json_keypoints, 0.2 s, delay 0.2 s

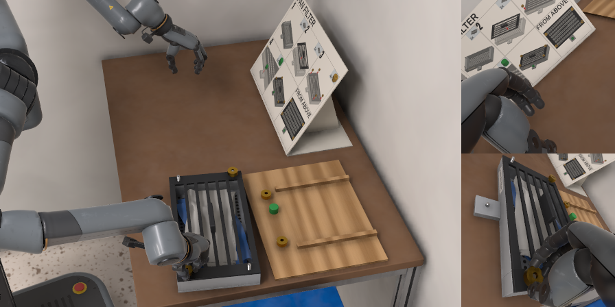R 319 -476 66, -1 0 -100, 80 60 -1, 14, tips 13 32 123, 25 66 124, 6 61 123, -13 40 61. L 573 130 155, -1 2 -100, -95 33 2, 46, tips 17 -16 124, 26 -78 125, 6 -78 125, -15 -78 121. Base. Camera -21 -1447 1307, 32 68 -66, 90 -43 -1
{"right": {"points": [321.0, -476.0, 186.0, 305.8, -486.5, 66.2, 333.1, -465.9, 65.8], "thumb": [12.8, 32.5, 123.2], "index": [25.2, 65.5, 124.5], "middle": [5.6, 60.8, 123.0], "ring": [-13.2, 40.3, 60.9]}, "left": {"points": [573.8, 127.7, 274.9, 541.5, 140.6, 155.5, 603.5, 119.3, 154.4], "thumb": [17.0, -15.9, 123.6], "index": [26.4, -77.9, 124.8], "middle": [5.6, -78.1, 124.8], "ring": [-15.4, -78.4, 120.7]}, "base": [0.0, 0.0, 0.000]}

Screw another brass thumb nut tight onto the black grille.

{"right": {"points": [320.2, -470.8, 188.0, 310.0, -471.1, 68.0, 329.9, -468.6, 67.9], "thumb": [22.8, 66.1, 107.6], "index": [24.2, 48.8, 119.2], "middle": [5.6, 49.9, 117.4], "ring": [-13.2, 40.8, 57.9]}, "left": {"points": [573.8, 128.9, 274.6, 541.5, 141.8, 155.1, 603.7, 120.4, 154.1], "thumb": [16.9, -15.0, 123.8], "index": [26.5, -78.1, 124.8], "middle": [5.6, -78.6, 124.1], "ring": [-15.2, -78.6, 120.7]}}
